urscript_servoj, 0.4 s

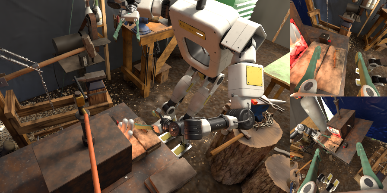R joints 113 55 -44 144 -80 -2 -39, 492 -168 507, 56 56 -62, 66 -74 -8, 124. L joints 59 37 -29 86 -72 9 -152, 578 162 173, 12 -86 -50, -99 -14 1, 124. Torso joints 474. Camera 1058 725 1035, -47 -57 -68, -80 59 5
servoj([1.9705, 0.9607, -0.7679, 2.5047, -1.3906, -0.0374, -0.6869]) # right
rq_move(0) # right
servoj([1.0355, 0.6517, -0.5068, 1.5030, -1.2529, 0.1593, -2.6488]) # left
rq_move(0) # left
set_torso([0.474])

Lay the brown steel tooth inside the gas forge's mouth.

servoj([1.9653, 0.9618, -0.7687, 2.5057, -1.3882, -0.0402, -0.6889]) # right
servoj([1.0761, 0.6301, -0.5865, 1.4566, -1.2474, 0.1551, -2.6910]) # left
set_torso([0.475])
